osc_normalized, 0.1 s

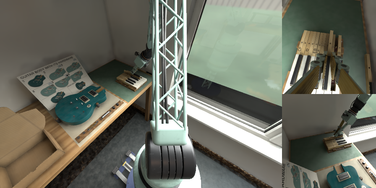R 636 -544 952, 57 -1 -82, -1 -100 1, 9. Base. Camera 28 145 1577, 42 -56 -72, -80 -60 0

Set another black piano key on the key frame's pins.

[0.003, 0.002, -0.014, 0.000, 0.000, 0.000, 1.00, 0.000, 0.000, 0.000]
